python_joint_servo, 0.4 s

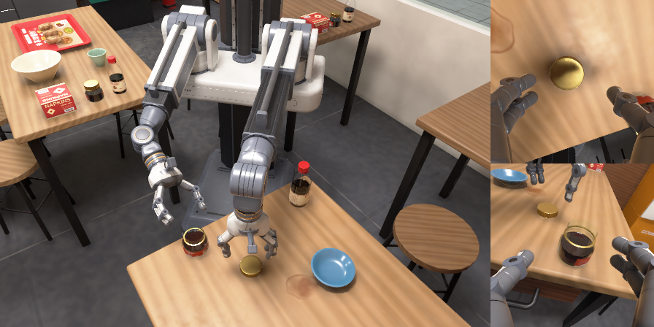R joints 2 72 30 77 -46 -22, 635 -20 74, 64 67 -37, 77 -58 28, 90, tips 0 -54 145, 12 53 147, -12 53 147. L joints 0 92 249 0 -91 105, 721 165 75, 0 0 -100, 26 -97 0, 81, tips 0 49 145, 12 -49 147, -12 -48 147. Torso joints 538. Camera 1202 253 833, -71 -14 -69, -20 98 1
right.servo_j([0.034, 1.259, 0.030, 1.347, -0.795, -0.378])
right.gripper.move(0.090)
right.move_thumb(0.000, -0.054, 0.145)
right.move_index(0.012, 0.053, 0.147)
right.move_middle(-0.012, 0.053, 0.147)
left.servo_j([-0.008, 1.598, 0.249, -0.003, -1.593, 1.840])
left.gripper.move(0.081)
left.move_thumb(0.000, 0.049, 0.145)
left.move_index(0.012, -0.049, 0.147)
left.move_middle(-0.012, -0.048, 0.147)
torso.move(0.538)

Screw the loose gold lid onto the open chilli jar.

right.servo_j([0.105, 1.171, 0.048, 1.548, -0.900, -0.317])
right.move_index(0.012, 0.054, 0.146)
left.servo_j([-0.008, 1.598, 0.249, -0.002, -1.593, 1.838])
left.move_middle(-0.012, -0.049, 0.147)
